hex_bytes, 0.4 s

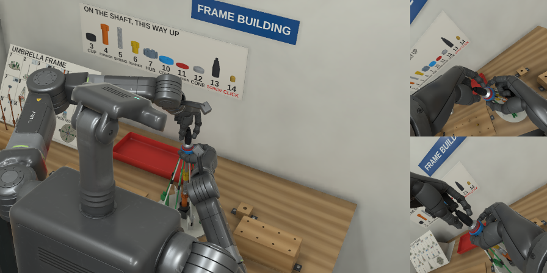R 12 965 1240, -61 26 75, 77 0 63, 22, tips 16 21 124, 16 72 125, 6 45 62, -11 43 56, -22 42 51. L 7 915 1243, -1 100 -2, -44 -2 -90, 1, tips 1 -36 124, 29 -59 125, 7 -45 69, -10 -41 61, -21 -40 56. Base. Camera 1247, 4 59 80, 100 -6 0

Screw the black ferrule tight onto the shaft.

800800800800800800EC1800800800800800800800800800800800800800800800800800800800800800E668B881C7FE76A7ED7F8800800800800800800800800800800800800
